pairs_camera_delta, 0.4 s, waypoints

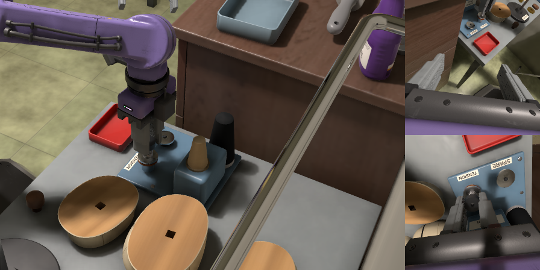R -94 10 1090, -5 72 69, 57 -54 62, 25. L -108 -263 1263, 5 98 -21, -96 -1 -28, 94. Camera 838, 6 -73 -68

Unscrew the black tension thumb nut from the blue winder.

R: position x=+0 y=+0 z=+0 rotation rx=-0.1 ry=+1.2 rz=+1.1 grip=+12 | L: position x=+0 y=+0 z=+0
